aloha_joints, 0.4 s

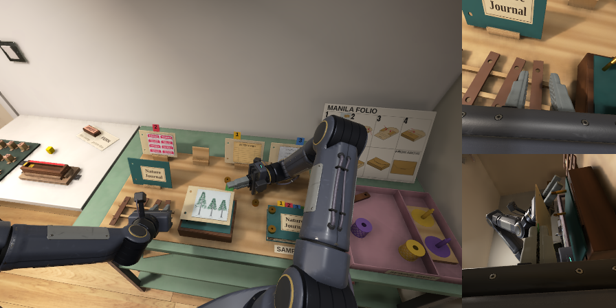R joints 34 54 -2 89 55 95 123, 448 -213 116, 4 100 5, -8 5 -100, 1. L joints 10 52 32 127 27 -48 119, 489 19 70, 72 -33 -62, -41 -91 0, 28. Torso joints 497. Base. Camera 48 -34 713, 64 -29 -71, -41 -91 0
[0.173, 0.910, 0.565, 2.215, 0.471, -0.830, 2.083, 0.25, 0.590, 0.948, -0.041, 1.548, 0.955, 1.664, 2.150, 0.01, 0.497, 0.000, 0.000, 0.000]

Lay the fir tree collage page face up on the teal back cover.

[0.178, 0.927, 0.559, 2.212, 0.455, -0.838, 2.086, 0.25, 0.590, 0.953, -0.041, 1.542, 0.954, 1.663, 2.149, 0.00, 0.497, 0.000, 0.000, 0.000]
